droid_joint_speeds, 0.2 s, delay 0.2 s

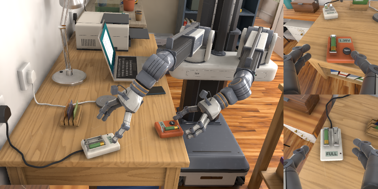R joints 25 97 250 -28 -69 134, 708 -594 824, 22 -58 -78, -91 -41 5, 101, tips 0 -60 146, 12 58 147, -12 58 147. L joints -29 87 191 52 -51 18, 637 -333 784, 22 -83 -51, -97 -22 -8, 92, tips 0 55 145, 12 -54 147, -12 -54 147. Torso joints 431. Camera 1393 -545 1343, -86 6 -50, 4 100 5

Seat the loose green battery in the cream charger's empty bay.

[0.00, 0.00, 0.001, 0.00, 0.00, 0.00, 0.20, 0.000, 0.000, 0.000, 0.000, 0.000, 0.000, 0.000, 0.000, 0.000, 0.00, -0.01, 0.001, 0.00, 0.01, 0.00, 0.27, 0.000, 0.000, 0.000, 0.000, 0.000, 0.000, 0.000, 0.000, 0.000, 0.000]
